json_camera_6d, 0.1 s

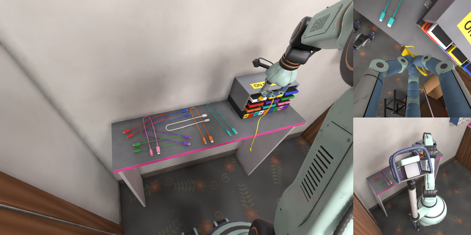R 360 -96 644, 0 51 86, 89 -40 24, 1, tips 0 -6 145, 6 7 146, -6 7 146. Base. Head -15 50. Camera 1525, 0 -64 -77
{"arm": {"position": [0.360, -0.096, 0.644], "rotation": [-0.465, -0.764, 0.447, 0.885, -0.400, 0.237], "gripper": 0.001, "thumb": [0.000, -0.006, 0.145], "index": [0.006, 0.007, 0.146], "middle": [-0.006, 0.007, 0.146]}, "base": [0.000, 0.000, 0.000], "head": [-0.263, 0.873]}

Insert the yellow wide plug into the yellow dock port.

{"arm": {"position": [0.360, -0.128, 0.608], "rotation": [-0.467, -0.776, 0.425, 0.884, -0.412, 0.218], "gripper": 0.000, "thumb": [0.000, 0.007, 0.137], "index": [-0.003, -0.005, 0.139], "middle": [0.002, -0.006, 0.139]}, "base": [0.000, 0.000, 0.000], "head": [-0.264, 0.873]}
